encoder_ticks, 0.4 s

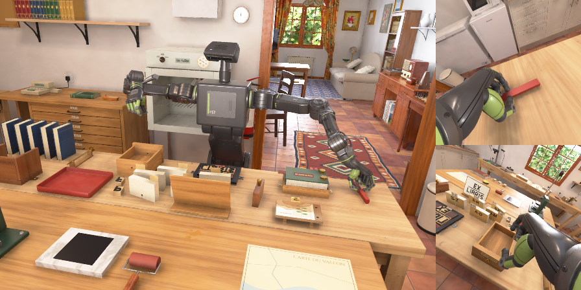R joints 131 87 -107 121 94 -59 34, 435 -303 221, 17 31 -93, 97 11 21, 30, tips 16 16 107, 16 78 108, 6 43 75, -10 40 66, -21 39 59. L joints 95 67 -112 60 60 -65 110, 517 677 10, 29 4 -96, 14 -99 1, 4, tips 19 -32 107, 20 -59 109, 6 -43 67, -10 -40 59, -21 -40 54. Torso joints 379. Base. Camera 1781 323 643, -92 -18 -36, -21 98 3
3541,3043,829,3425,3114,1379,2439,30,16,16,107,16,78,108,6,43,75,-10,40,66,-21,39,59,3128,2810,772,2735,2726,1304,3300,4,19,-32,107,20,-59,109,6,-43,67,-10,-40,59,-21,-40,54,379,0,0,2048

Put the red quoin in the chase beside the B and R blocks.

3539,3145,829,3330,3209,1318,2205,30,16,16,107,16,78,108,6,43,75,-10,40,66,-21,39,59,3129,2810,772,2735,2726,1304,3300,0,18,-38,104,20,-50,104,6,-44,64,-10,-41,57,-21,-41,52,379,0,0,2048
